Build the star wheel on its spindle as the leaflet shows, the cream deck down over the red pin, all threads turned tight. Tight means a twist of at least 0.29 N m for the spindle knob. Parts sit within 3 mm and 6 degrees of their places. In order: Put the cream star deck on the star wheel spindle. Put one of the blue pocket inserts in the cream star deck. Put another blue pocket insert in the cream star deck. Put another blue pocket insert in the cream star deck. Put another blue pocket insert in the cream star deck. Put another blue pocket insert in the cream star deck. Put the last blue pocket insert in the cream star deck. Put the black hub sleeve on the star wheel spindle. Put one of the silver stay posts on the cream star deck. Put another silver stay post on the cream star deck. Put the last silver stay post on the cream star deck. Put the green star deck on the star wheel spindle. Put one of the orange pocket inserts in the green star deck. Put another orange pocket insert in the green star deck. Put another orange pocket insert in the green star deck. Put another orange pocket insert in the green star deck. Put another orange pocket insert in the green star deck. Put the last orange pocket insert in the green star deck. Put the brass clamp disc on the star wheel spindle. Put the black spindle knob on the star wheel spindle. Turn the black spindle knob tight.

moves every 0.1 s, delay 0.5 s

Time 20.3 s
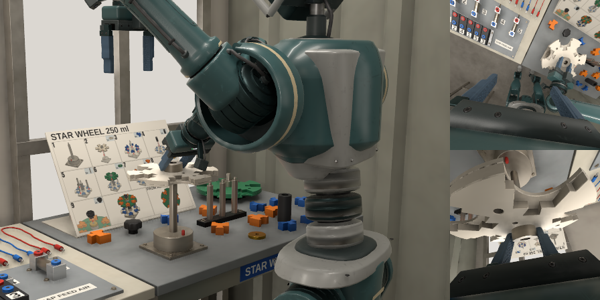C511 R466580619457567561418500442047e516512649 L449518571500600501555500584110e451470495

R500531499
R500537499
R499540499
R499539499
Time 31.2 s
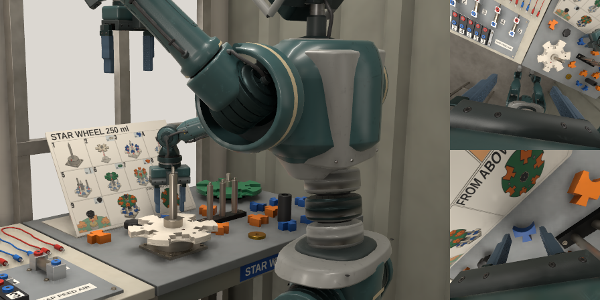C511 R461626674500600500596500527059e529546656 L449518571500600501555500584110e451470495

hold
hold
R500500500
hold
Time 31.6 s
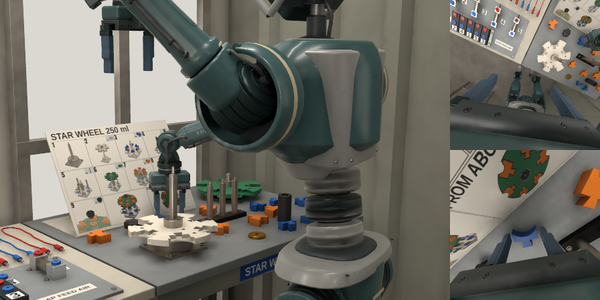C511 R461628673500600500596500528059e528546656 L449518571500600501555500584110e451470495

hold
R500494499500499500500
R499487495500497500500
R497476487500492500500
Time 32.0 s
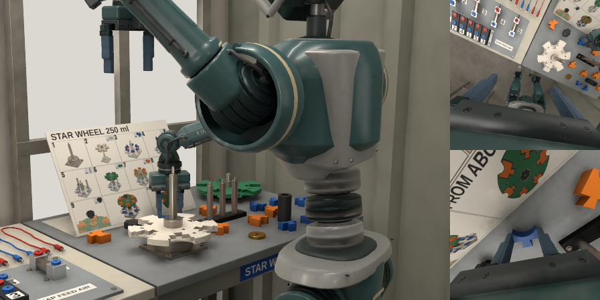C511 R461628674500600500596500528047e528546656 L449518571500600501555500584110e451470495

R495468477500487500500
R491463464500480500500
R489464454500473500500
R487470446500468499500
R486479442500466499500
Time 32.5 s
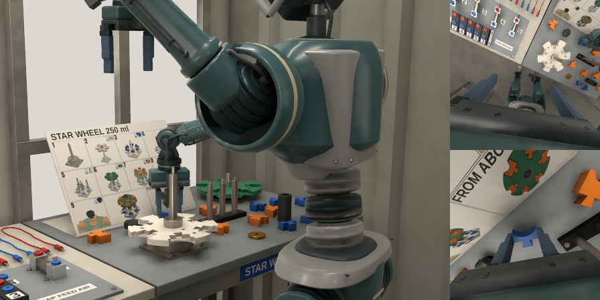C511 R460623671500600500595500533047e530544657 L449518571500600501555500584110e451470495

R485491439500465500500
R486500440499465500500
R488508450499471500500
R491512462500478500500
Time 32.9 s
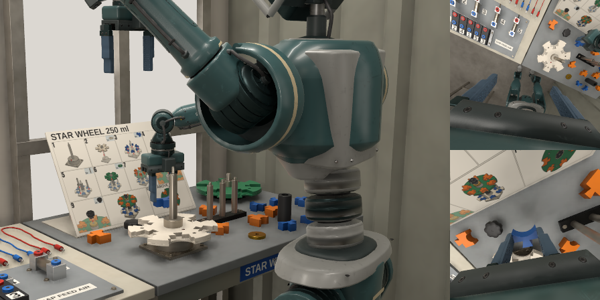C511 R456609653500600501577500564047e528536658 L449518571500600501555500584110e451470495

R495513477500487500500
R497510489500494500500
R499506498
R500502500
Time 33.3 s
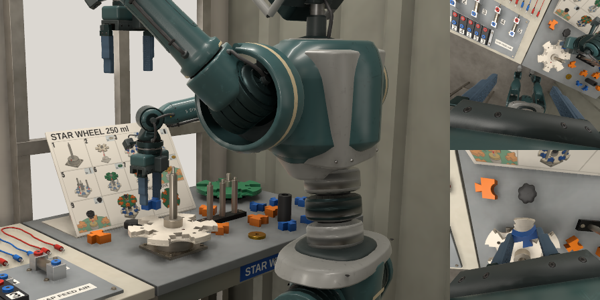C511 R450607629500600500538500592047e519537652 L449518571500600501555500584110e451470495

hold
hold
R499500500502499500500
R498500499505499499500
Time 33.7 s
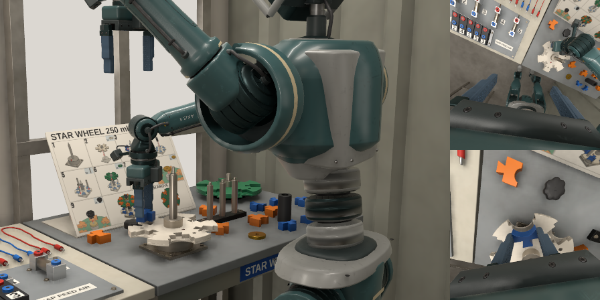C511 R449611623500600500527500596047e516539649 L449518571500600501555500584110e451470495

R497501499508499498500
R497502499508500498500
R498504499
R499503499500500500500
R500503500
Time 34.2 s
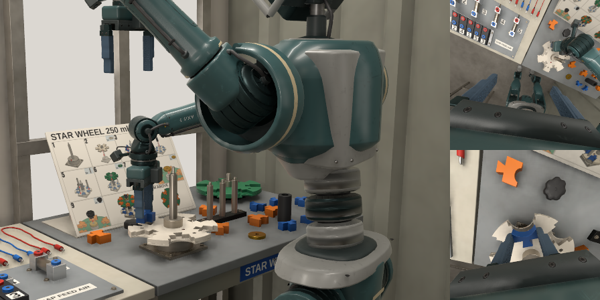C511 R449612623500600502526498597047e515539648 L449518571500600501555500584110e451470495

R500502500496500501500
R500503500492500502500
R500504501491500502500
R501505500
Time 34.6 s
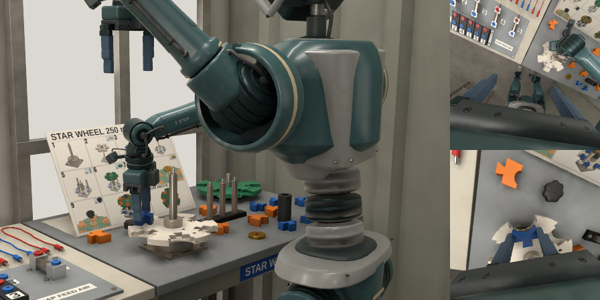C511 R447613623502599510526489596047e512538645 L449518571500600501555500584110e451470495

R501506500
R500504500
R500502500500500500512
hold
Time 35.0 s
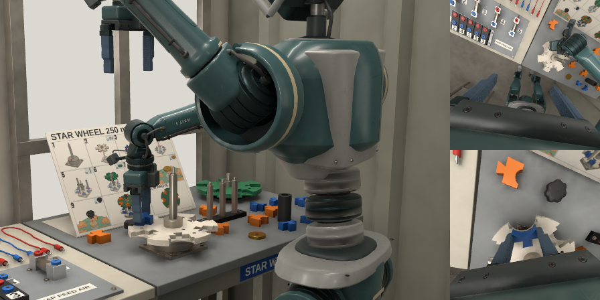C511 R447614623500600503526497597047e515540647 L449518571500600501555500584110e451470495

hold
hold
hold
hold
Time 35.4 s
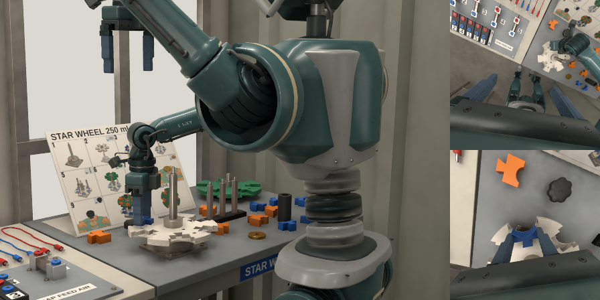C511 R448616623500600500525500597047e515541647 L449518571500600501555500584110e451470495

R501494501
R502487502500501500500
R506474507500505500500
R513465514500509500492
R523463526500516500500
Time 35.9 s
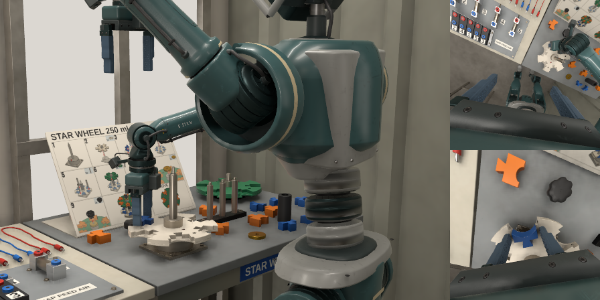C511 R448616623500600500526500597059e515541647 L449518571500600501555500584110e451470495

R531467534500522500500
R538475542500526500500
R542483546500529499500
R545489549499531499500
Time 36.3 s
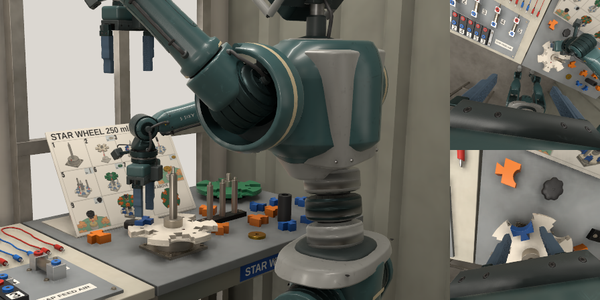C511 R450606626500600500532500595057e519536652 L449518571500600501555500584110e451470495

R545492549500532500500
R546495550500532500500e552493514
R545497550500531500500
R545500550500531499500
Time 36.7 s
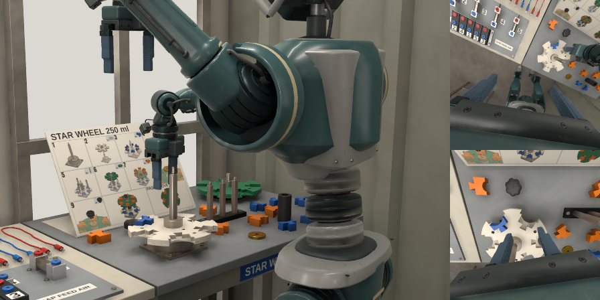C511 R465595642500600500563500577051e536530663 L449518571500600501555500584110e451470495

R546502549500532499500
R546505549500532500500
R545509549500531500500
R543516548500530500500
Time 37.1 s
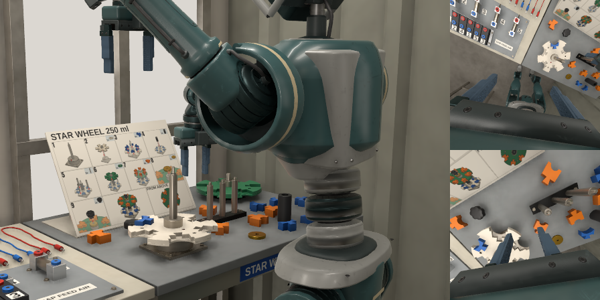C511 R484593663499600500591501541051e558528670 L449518571500600501555500584110e451470495

R541524545500529499500
R538531543500527499500e515503497
R536536539500525500500
R530537533500521500500
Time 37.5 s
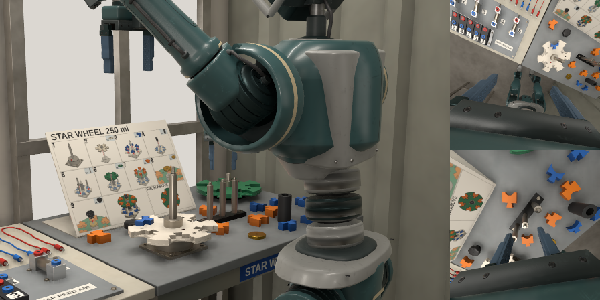C511 R503595683499600500600501496051e576528670 L449518571500600501555500584110e451470495

R523534525501516500500
R513525515501509500500
R507516507501505500500
R502507502500502500500
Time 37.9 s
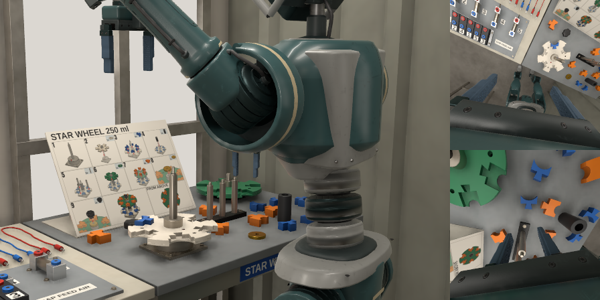C511 R519607701500600500591500458051e583530669 L449518571500600501555500584110e451470495

hold
hold
R500500500
R500501500
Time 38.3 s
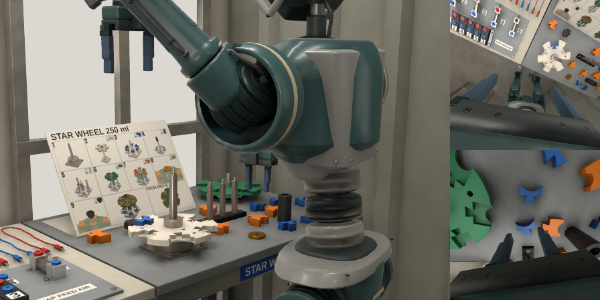C511 R527618709500600500582500443051e582534669 L449518571500600501555500584110e451470495

R500503499
R500506498
R500511498500501500500
R500515499
R500517500
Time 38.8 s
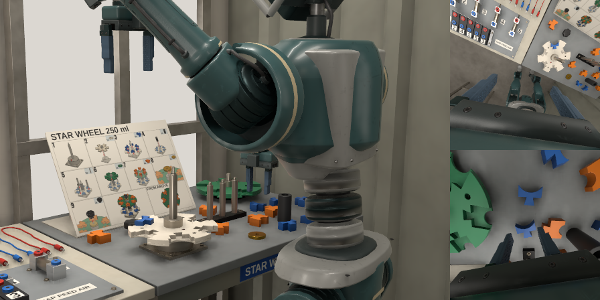C511 R527618709500600500582500443051e582534669 L449518571500600501555500584110e451470495

R500516500
R499513500
R500509500
hold
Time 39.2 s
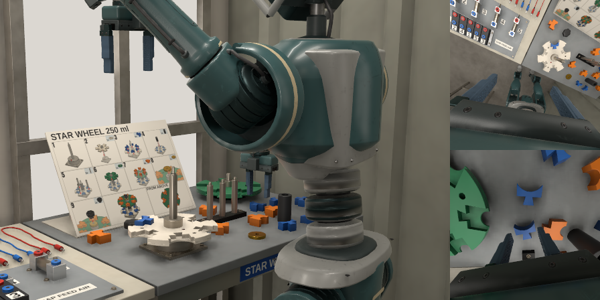C511 R527622708500600500582500442051e581535669 L449518571500600501555500584110e451470495

hold
hold
R500500500500500500485
hold
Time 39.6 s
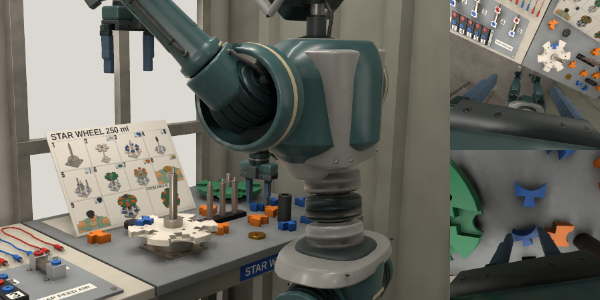C511 R527628708500600500582500442051e579538669 L449518571500600501555500584110e451470495

hold
hold
hold
hold
R500494500
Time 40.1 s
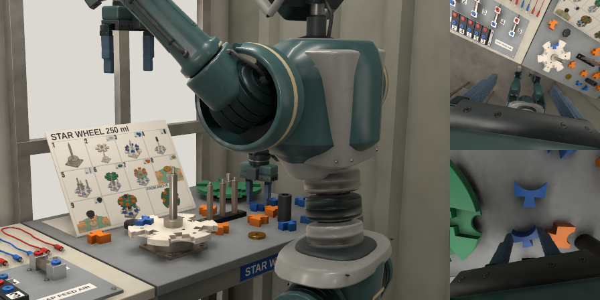C511 R527628708500600500582500442048e579538669 L449518571500600501555500584110e451470495

R500487499
R497475497500499500500
R495464494500498500500
R489454489500496500500
R485449483500494500500
R480448478500492500500
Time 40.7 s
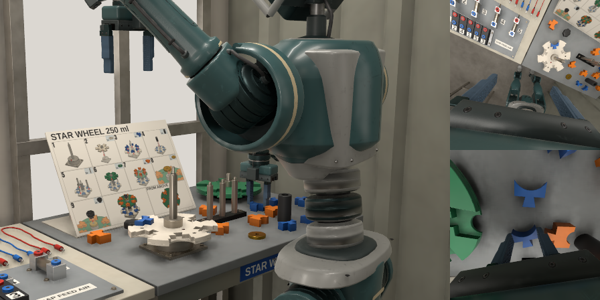C511 R527627708500600500582500442047e580537669 L449518571500600501555500584110e451470495

R476451474500491499500e499487501
R471461469499489499500e489489503
R466472463499487500500e483491504
R462485457499485500500
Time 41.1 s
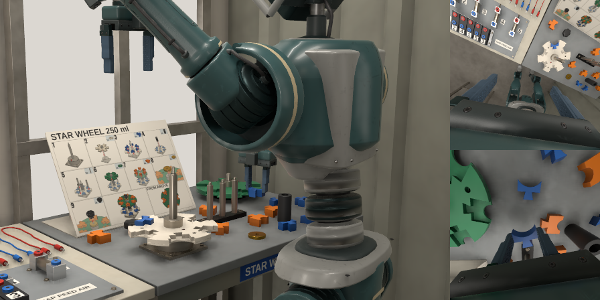C511 R523611705500600500584501446047e585531668 L449518571500600501555500584110e451470495

R459492454500484500500
R457497453500483500500
R456501453500483500500
R457506453500483500500
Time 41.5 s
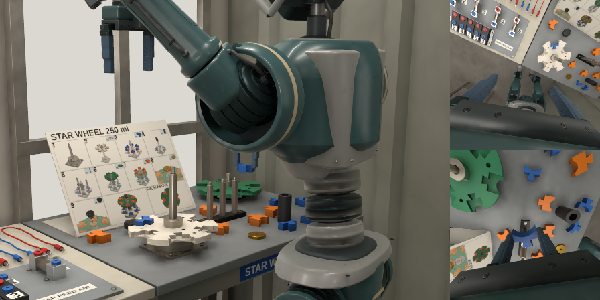C511 R513592693500600500591500458047e581527669 L449518571500600501555500584110e451470495

R458510454500484500500
R459517455499484501500
R460523457499485501500e454509490
R462528458500485500500
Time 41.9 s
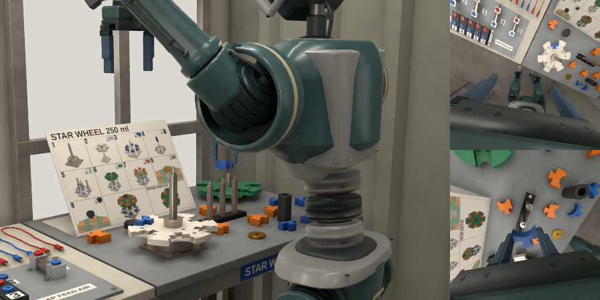C511 R495589674500600500598500481047e567527670 L449518571500600501555500584110e451470495

R465530461500486500500
R471531467500489501500
R478527476500492501500
R487520487500495501500
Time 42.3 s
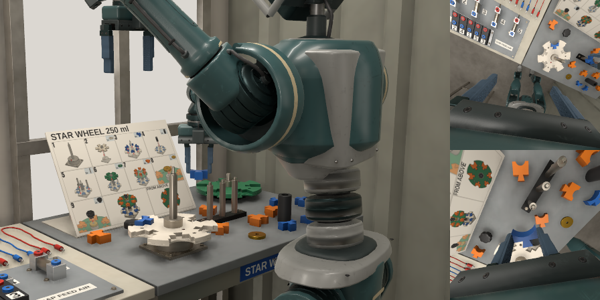C511 R478595655500600500600500504047e548530668 L449518571500600501555500584110e451470495

R494513494
R499507499
hold
R500500500
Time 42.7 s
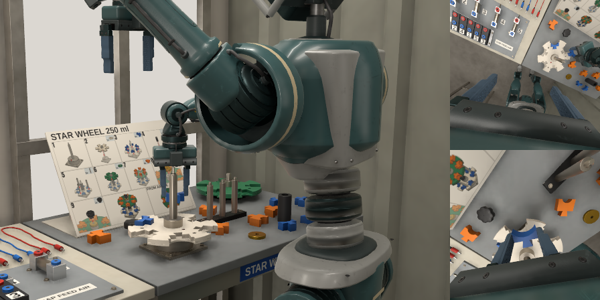C511 R464607640500600500598500522047e533537661 L449518571500600501555500584110e451470495

hold
hold
R501500500499499505500
R501501500497498510500
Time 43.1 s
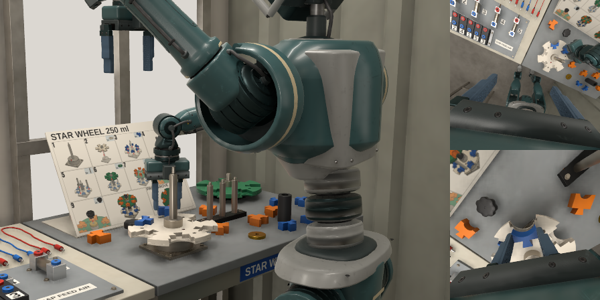C511 R462612637500600500597500525047e531539660 L449518571500600501555500584110e451470495

R501502501497499508500
R500503501
R500503500500500500500
R501503500501500498500
R501502500502500494500
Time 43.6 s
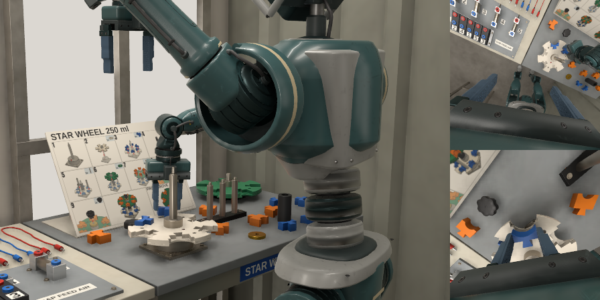C511 R462612637493600498596507526047e535539661 L449518571500600501555500584110e451470495

R500503500503500491500
R499505499502500493500
R499506500
R500506500
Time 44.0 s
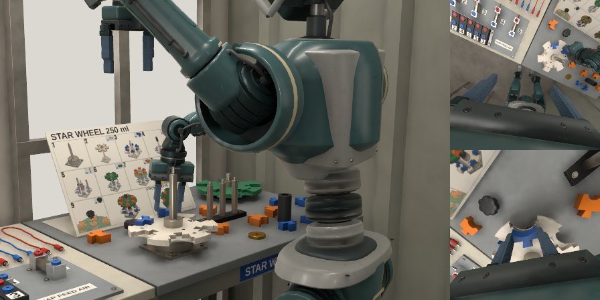C511 R462613637491600497596509527047e536540662 L449518571500600501555500584110e451470495

hold
R500501499500500500512
hold
hold
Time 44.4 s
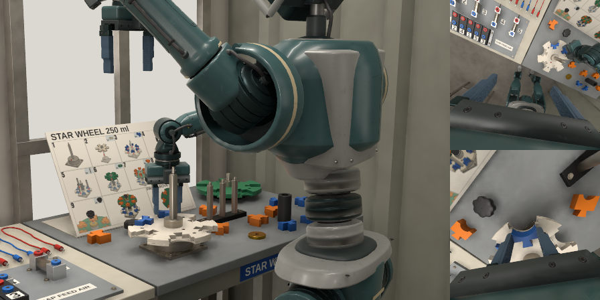C511 R462615637500600500596500527047e531540659 L449518571500600501555500584110e451470495

hold
hold
hold
R501495501
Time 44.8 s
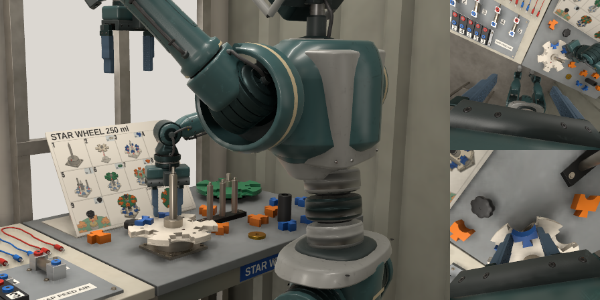C511 R462616637500600500596500527059e531541659 L449518571500600501555500584110e451470495

R503489503500501500500
R509480510500504500500
R517475518500507500500
R526473529500511500500
R535475536500515500500
R540476542500517500500e546483516
